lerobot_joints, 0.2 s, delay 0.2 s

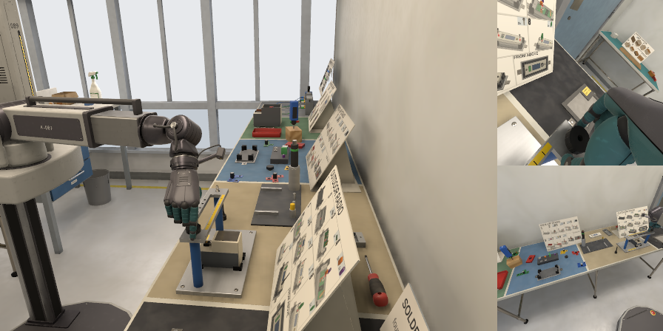R joints 16 91 132 -34 -75 67, 676 -271 168, 0 0 -100, 20 -98 0, 20, tips 16 19 122, 15 75 123, 7 33 74, -8 29 68, -17 30 60. Torso joints 678. Base. Camera 914 -994 587, -14 93 -34, 99 13 -3
{"j1.pos": 15.6, "j2.pos": 90.9, "j3.pos": 132.1, "j4.pos": -33.9, "j5.pos": -74.8, "j6.pos": 67.4, "grip.pos": 21, "thumb_x.pos": 15.7, "thumb_y.pos": 19.0, "thumb_z.pos": 121.8, "index_x.pos": 14.9, "index_y.pos": 74.6, "index_z.pos": 122.8, "middle_x.pos": 7.0, "middle_y.pos": 32.6, "middle_z.pos": 73.8, "ring_x.pos": -7.6, "ring_y.pos": 28.9, "ring_z.pos": 68.0, "little_x.pos": -17.0, "little_y.pos": 30.4, "little_z.pos": 59.6, "t1.pos": 678.4, "forward.pos": 0.0, "left.pos": 0.0, "turn_left.pos": 0.0}

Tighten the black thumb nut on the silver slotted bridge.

{"j1.pos": 24.1, "j2.pos": 91.0, "j3.pos": 88.0, "j4.pos": -2.5, "j5.pos": -53.5, "j6.pos": 4.0, "grip.pos": 24, "thumb_x.pos": 15.4, "thumb_y.pos": 17.5, "thumb_z.pos": 121.8, "index_x.pos": 14.9, "index_y.pos": 76.5, "index_z.pos": 122.8, "middle_x.pos": 6.8, "middle_y.pos": 35.3, "middle_z.pos": 83.3, "ring_x.pos": -8.0, "ring_y.pos": 30.5, "ring_z.pos": 73.5, "little_x.pos": -18.0, "little_y.pos": 31.7, "little_z.pos": 70.3, "t1.pos": 678.4, "forward.pos": 0.0, "left.pos": 0.1, "turn_left.pos": 0.0}
